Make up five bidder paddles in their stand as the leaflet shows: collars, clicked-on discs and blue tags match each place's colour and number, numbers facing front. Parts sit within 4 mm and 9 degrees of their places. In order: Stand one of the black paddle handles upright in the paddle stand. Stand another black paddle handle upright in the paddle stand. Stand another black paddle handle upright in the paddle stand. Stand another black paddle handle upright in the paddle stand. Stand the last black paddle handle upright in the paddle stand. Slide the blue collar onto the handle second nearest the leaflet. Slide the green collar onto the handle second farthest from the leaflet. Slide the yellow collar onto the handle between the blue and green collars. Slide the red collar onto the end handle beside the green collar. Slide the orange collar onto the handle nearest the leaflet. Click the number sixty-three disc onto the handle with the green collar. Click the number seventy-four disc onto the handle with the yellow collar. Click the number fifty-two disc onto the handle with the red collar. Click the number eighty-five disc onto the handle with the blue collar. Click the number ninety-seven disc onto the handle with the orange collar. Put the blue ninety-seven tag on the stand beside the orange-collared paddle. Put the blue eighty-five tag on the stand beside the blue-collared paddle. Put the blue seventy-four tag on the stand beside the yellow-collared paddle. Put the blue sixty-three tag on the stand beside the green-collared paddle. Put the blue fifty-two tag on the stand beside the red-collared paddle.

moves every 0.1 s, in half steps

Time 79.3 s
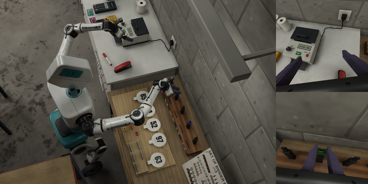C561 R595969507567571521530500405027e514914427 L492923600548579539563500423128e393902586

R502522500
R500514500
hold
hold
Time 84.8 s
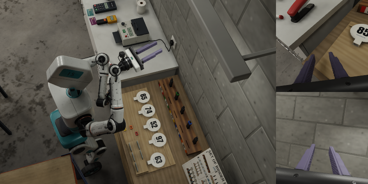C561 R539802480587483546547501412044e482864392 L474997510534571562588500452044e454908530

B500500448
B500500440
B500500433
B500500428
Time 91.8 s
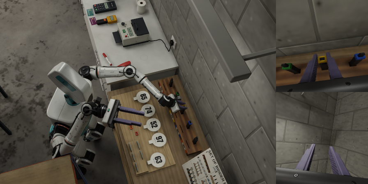C561 R516802376595483474474500404044e416864351 L604973477568570521531500405027e501911509

L500510500
L500520500
L500522500
L500518500500500500517e501502494
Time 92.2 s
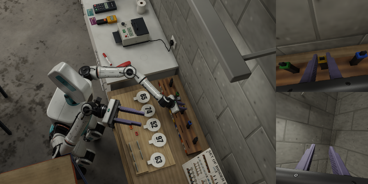C561 R516802376595483474474500404044e416864351 L604976477568570521531500405027e501912509

L500512500
hold
hold
hold
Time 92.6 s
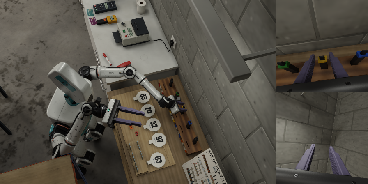C561 R516802376595483474474500404044e416864351 L604977477568570521531500405044e501912508

hold
L498498498
L485484495
L467470489
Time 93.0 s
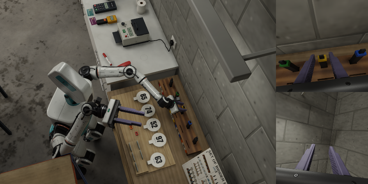C561 R516802376595483474474500404044e416864351 L603976477568571521530500405044e501911509

L444472480
L426486469
L406510455
L392530448e494476493
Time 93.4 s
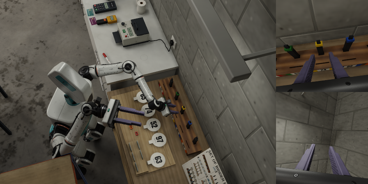C561 R516802376595483474474500404044e416864351 L584974468568570521530499405044e499903514

L383538444e495482479
L381538442500498502500e497490468
L381540442e499498457
L380540440
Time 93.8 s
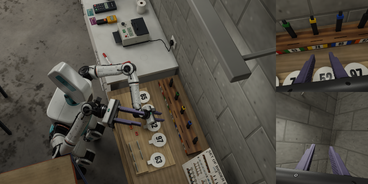C561 R516802376595483474474500404044e416864351 L558982456568570521531499405044e498900508

L380540440
L380540440
L380540440
L383538442e485520415
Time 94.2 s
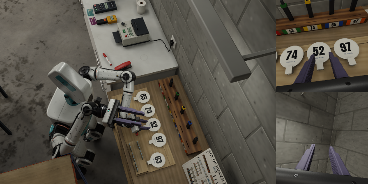C561 R516802376595483474474500404044e416864351 L532990443568570522531500405044e498903494

L390536446
L401532452
L426526463500498502500
L452516476
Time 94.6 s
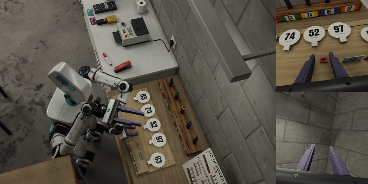C561 R516802376595483474474500404044e415864351 L515996435567570522531500405044e493909478

L475508489
hold
hold
L502500500
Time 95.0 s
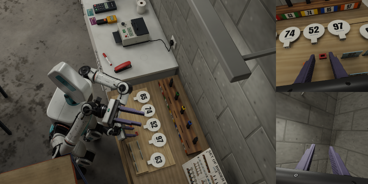C561 R516802376595483474474500404044e416864351 L511997433567571523532500405044e493910476

hold
hold
L513508503
L524518507500502500500
L528528508
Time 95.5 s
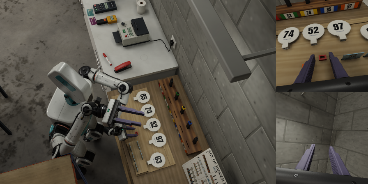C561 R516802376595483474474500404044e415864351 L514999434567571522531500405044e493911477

L526532507
L515532505
L506526501500502500460
L500514500500502500460
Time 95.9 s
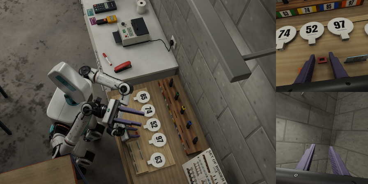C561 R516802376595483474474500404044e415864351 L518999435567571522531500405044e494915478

L498504500500500500460
hold
L500500500500500500460
L500500500500500500490
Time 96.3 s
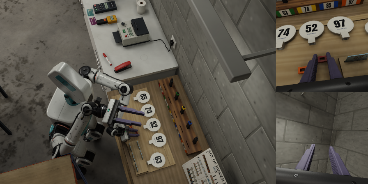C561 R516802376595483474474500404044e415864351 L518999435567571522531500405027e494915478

L500496502500500500490
L506478507500500500490
L512462518e505466523
L529458549e514458552
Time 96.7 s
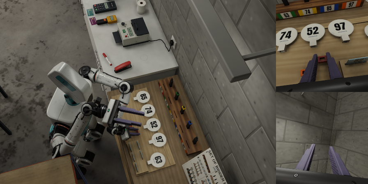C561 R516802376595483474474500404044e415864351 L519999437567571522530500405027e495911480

L548462579e518452580
L561464601
L565464609
L565462611e503468626
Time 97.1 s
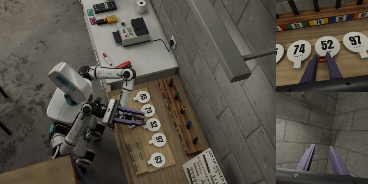C561 R516802376595483474474500403044e416864351 L529995454567571521530500405027e498901502

L566462612e497488634
L567462610e489508644
L567462610e478524642
L566462612e465524631
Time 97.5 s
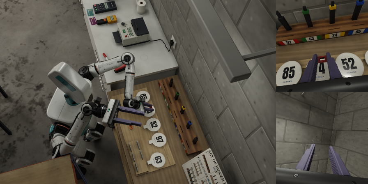C561 R516802376595482474474500403044e415864351 L546985481567571521530500405027e496902533

L568462612e456524618
L567462610e451524603
L566462612
L568460612
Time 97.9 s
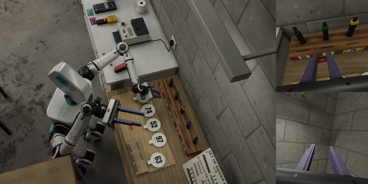C561 R516802376595483474474500404044e416864351 L560977506567571521530500405027e485906556

L567462608
L561464601
L555468592
L542474571e480498519
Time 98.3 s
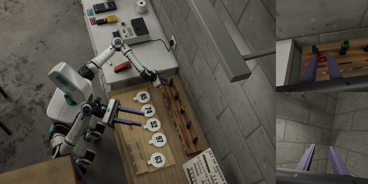C561 R516802376595483474474500403044e416864351 L574969528567571521530500405027e477909566

L527484547
L513492522
hold
L500500500
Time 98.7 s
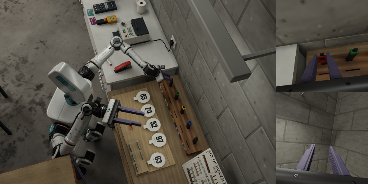C561 R516802376595483474474500404044e416864351 L578967534567571521530500405027e476908567

hold
L502500500
L515500505
L531502510
L533504511
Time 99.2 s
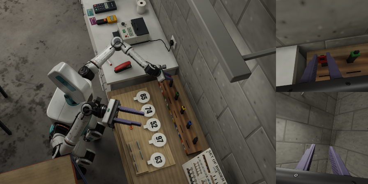C561 R516802376595483474474500404044e416864351 L581967535567571522531500405027e477908566

L526506509
L515512505
L504518501
L500522500
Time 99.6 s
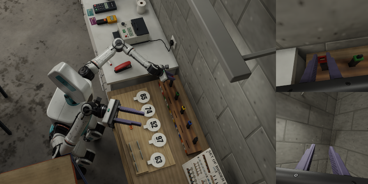C561 R516802376595483474474500404044e416864351 L585970537567571522531500405027e479909564

L500522500
L500514500
hold
hold
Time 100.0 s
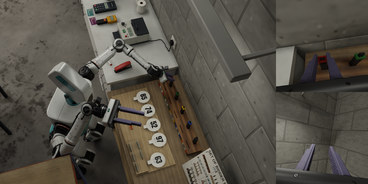C561 R516802376595483474474500404044e416864351 L585973537567571522531500405027e479910564

hold
L500510500
L500518500
L500522500
